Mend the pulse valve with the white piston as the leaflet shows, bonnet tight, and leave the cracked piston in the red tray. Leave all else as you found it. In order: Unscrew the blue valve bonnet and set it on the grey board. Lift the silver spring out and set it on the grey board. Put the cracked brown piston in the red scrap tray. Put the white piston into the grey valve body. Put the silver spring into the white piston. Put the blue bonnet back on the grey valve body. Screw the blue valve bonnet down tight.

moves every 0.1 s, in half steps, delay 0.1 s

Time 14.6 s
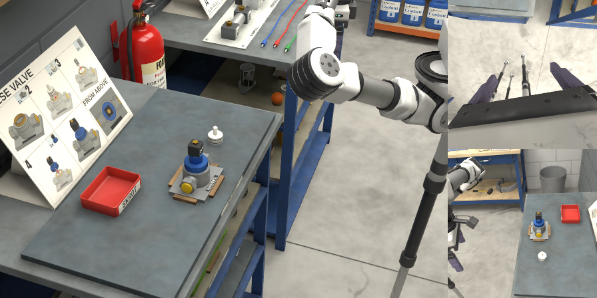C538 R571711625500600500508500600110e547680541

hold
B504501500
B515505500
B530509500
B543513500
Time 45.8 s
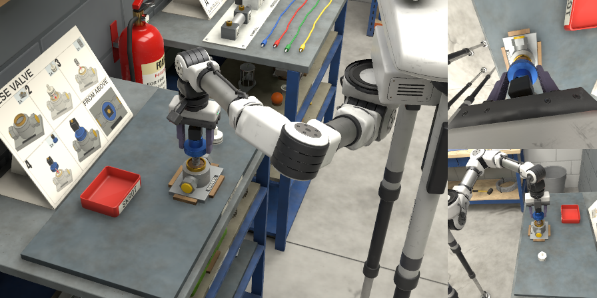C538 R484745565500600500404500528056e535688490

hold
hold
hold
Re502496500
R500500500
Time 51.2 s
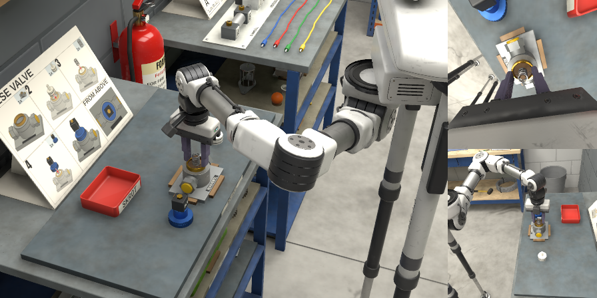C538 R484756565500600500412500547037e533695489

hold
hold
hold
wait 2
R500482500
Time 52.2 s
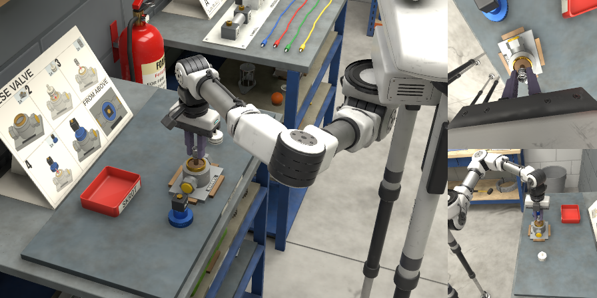C538 R484748566500600500412500547018e533690491

R485484583
R483496596e434486566
R483504595e432508566
R488532579e436540553
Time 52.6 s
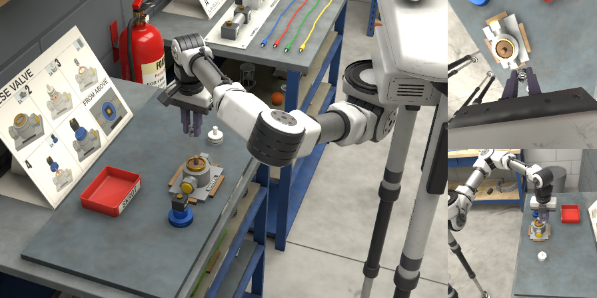C538 R481745584500600500412500547018e519688504

R490564559
R493584533
R498588512
R502574502
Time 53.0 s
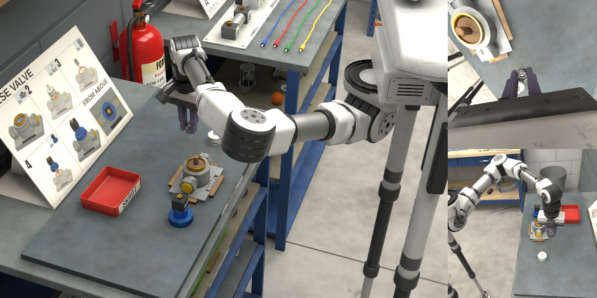C538 R479759595501600500412501547018e511699510

R500556500e497522495
R500538500
R500526500
R500516498
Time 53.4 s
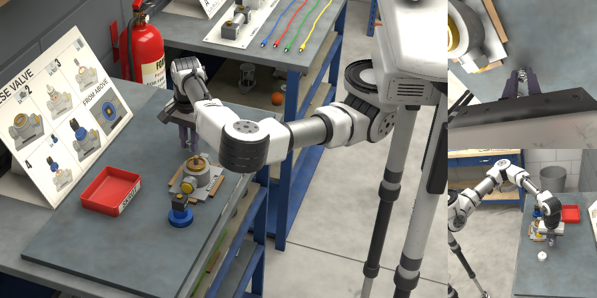C538 R479770595500600500412500547018e510703510

R500508498500500500519
hold
hold
hold
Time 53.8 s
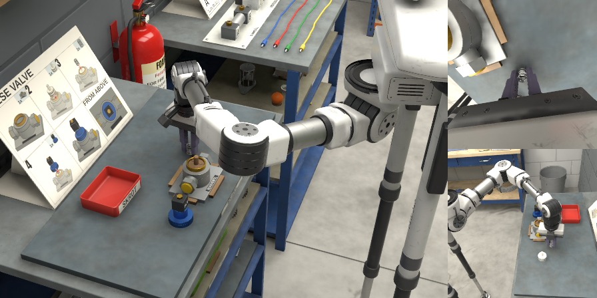C538 R479772595500600500412500547018e510704510

hold
hold
hold
hold
R500474500
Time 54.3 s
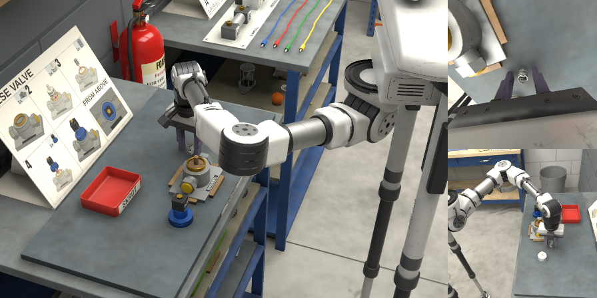C538 R479772595500600500412500547037e510704510

R500448500500500500495
R500426500
R500414498e513456498
R503410486e520452492
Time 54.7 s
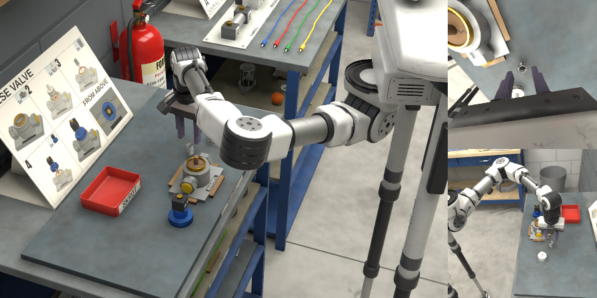C538 R479757595500600500412500547037e511697510

R506418469500500500500e529462479
R509446443e542480455
R512476419e553498439
R517496407e563508431
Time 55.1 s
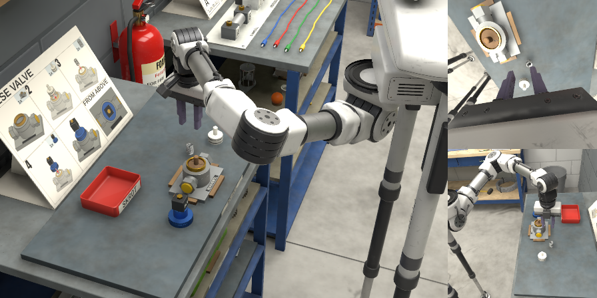C538 R481745580500600500412500547032e520692501

R517506407e564514435
R513522425e553518447
R509538445
R504542470
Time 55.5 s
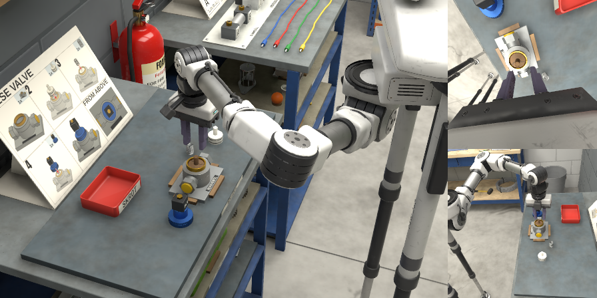C538 R484749566500600500412500547032e532696489

R502536492
R500528500
R500522502
R500514500
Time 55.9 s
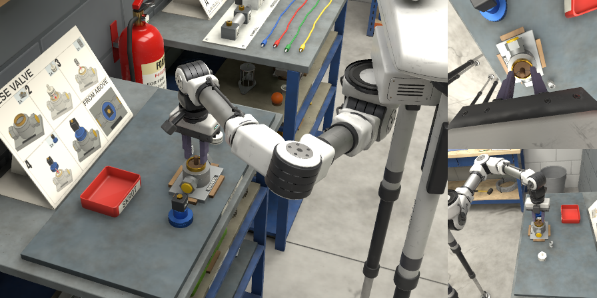C538 R484756565500600500412500547032e532699488

hold
hold
R500500500500500500468
hold
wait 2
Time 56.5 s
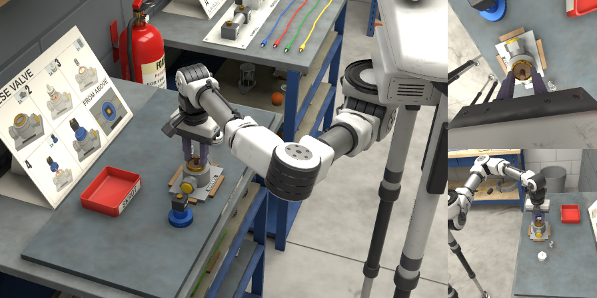C538 R484756565500600500412500547026e532700488

hold
hold
hold
hold
R500482500
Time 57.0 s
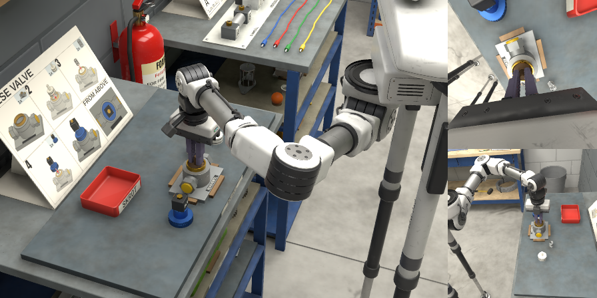C538 R484756565500600500412500547010e532700488

R500466500
R498456500
R492456498
R461462490e491480513
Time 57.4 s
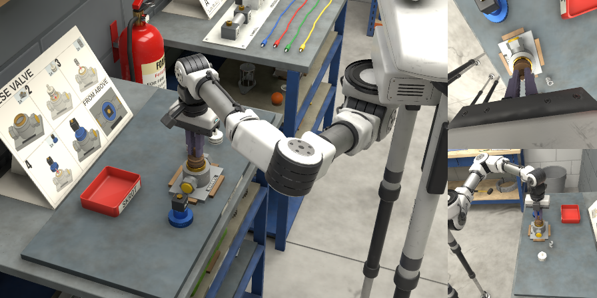C538 R483748565500600500412500547010e533696489

R428472481e480488518
R409486478e469500524
R401498476e462508529
R399502476e461508531
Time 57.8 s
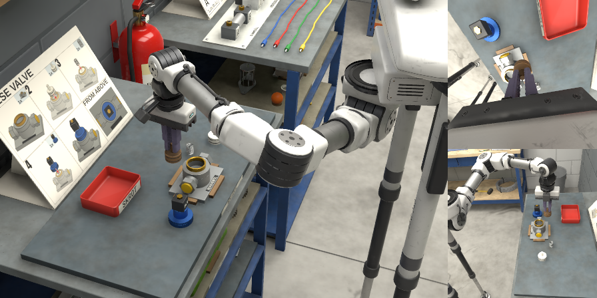C538 R465744560501600500412500547010e526696494

R397502473e458508536
R397502473e457508540
R399506476e456512544
R409524478e459518543
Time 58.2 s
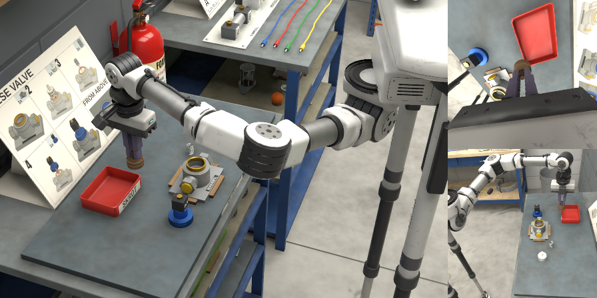C538 R443744555501600501412500547010e516698503

R424542481
R455550489
R482546496
R496528499
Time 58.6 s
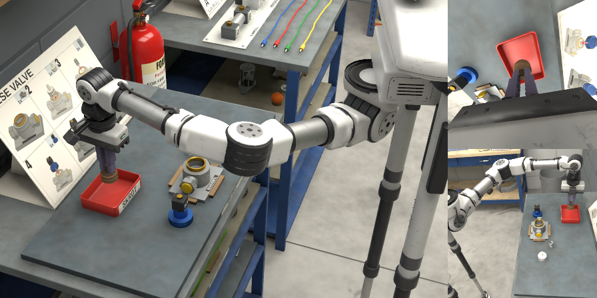C538 R432754552500600500412500547010e511703508

R500510500
hold
R500500500
R500502500
R500518500
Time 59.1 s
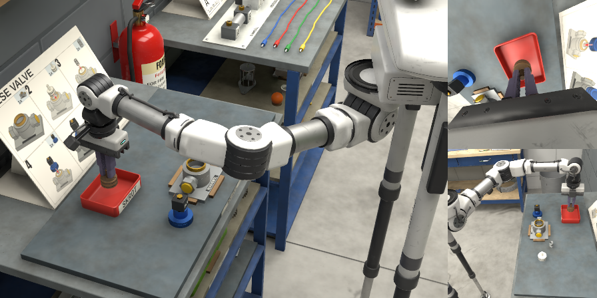C538 R432755552500600500412500547010e511704508

R500534500
R500536500e501514496
R500530500e500508498
R500524500
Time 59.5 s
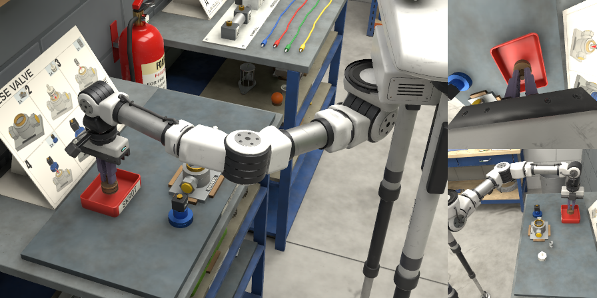C538 R432761552500600500412500547010e511707507

R500520500
R500514500
R500506500500500500515
hold
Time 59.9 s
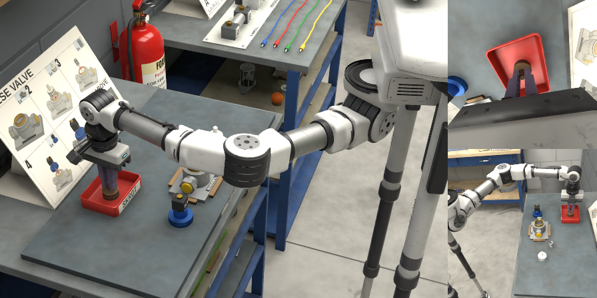C538 R432765552500600500412500547010e511709507

hold
hold
hold
hold
R500474500
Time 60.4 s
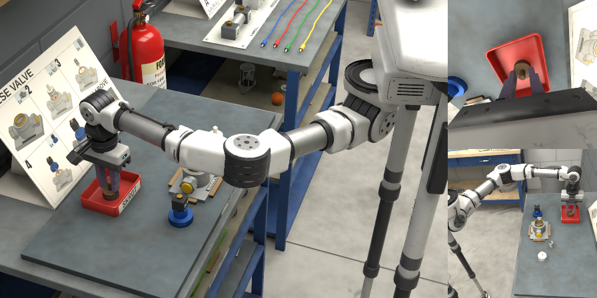C538 R432765552500600500412500547025e511709507

R504448501500500500512
R518434514e506460501
R535434529
R554454548
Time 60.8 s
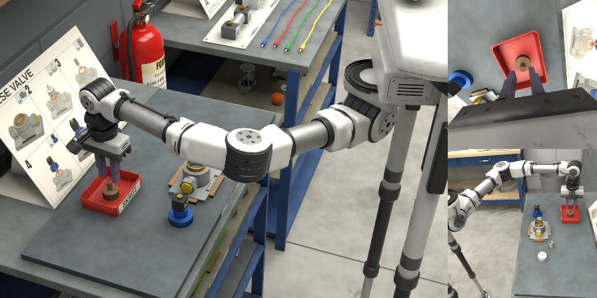C538 R434754554500600500412500547037e512702507

R567480560
R573494566
R573498566e510488492
R574500568e504486499
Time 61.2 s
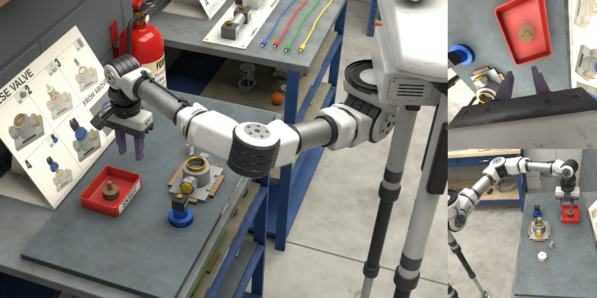C538 R449750567499600500412500547037e515699504

R574500568e502488502
R574500566
R574500566
R574500568
